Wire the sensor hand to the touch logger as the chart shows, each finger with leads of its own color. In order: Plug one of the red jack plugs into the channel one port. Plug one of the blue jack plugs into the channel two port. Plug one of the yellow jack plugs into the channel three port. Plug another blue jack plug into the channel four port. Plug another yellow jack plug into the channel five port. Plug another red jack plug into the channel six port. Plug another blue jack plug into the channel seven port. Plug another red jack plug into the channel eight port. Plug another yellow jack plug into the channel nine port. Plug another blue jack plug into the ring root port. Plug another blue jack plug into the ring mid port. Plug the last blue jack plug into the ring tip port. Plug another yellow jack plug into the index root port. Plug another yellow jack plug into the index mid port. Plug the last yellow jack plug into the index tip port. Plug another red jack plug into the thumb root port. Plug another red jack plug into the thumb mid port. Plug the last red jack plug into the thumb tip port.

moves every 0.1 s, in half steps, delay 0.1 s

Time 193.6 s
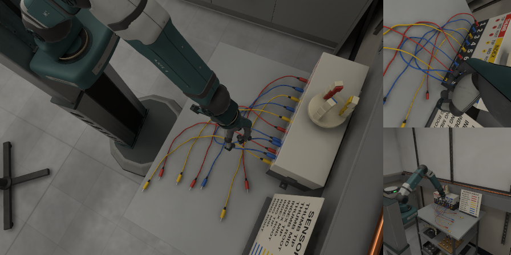C571 R511700292492578438575546548009t518530606i518564608m507544574e450574335

R463520470503530483500
R465520469503532483500
R465520466503532483500
R464520467503530483500
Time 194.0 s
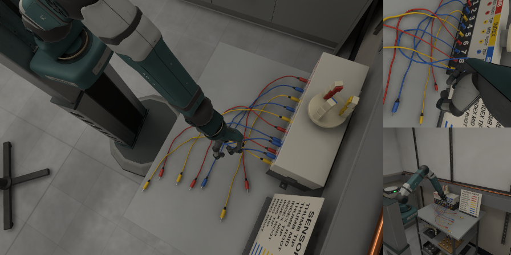C571 R503705285487581443590533527009t518530606i518564608m507544574e447575328

R462522468504530482500
R465524469504530482500
R465526469504530482500
R464526467503530480500
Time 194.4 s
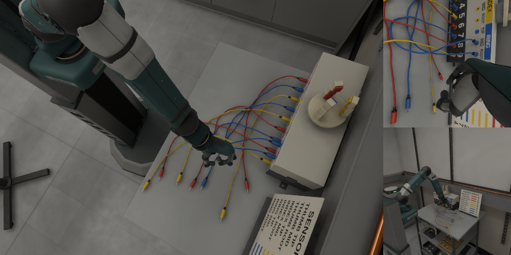C571 R496709279486584448597522509009t518530606i518564608m507544574e446577324

R462532468503530480500
R462538468503530480500
R464552467503528480500
R466564470503526483500
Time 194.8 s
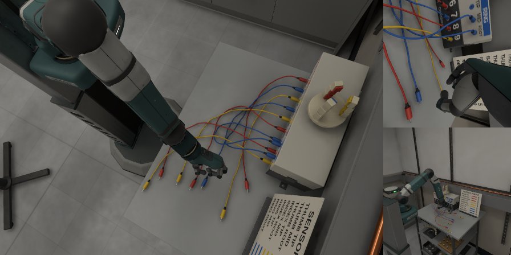C571 R487719272488588455599506484009t518530606i518564608m507544574e446585315

R476562480502518489500
R486550491500510493500
R495528496
hold
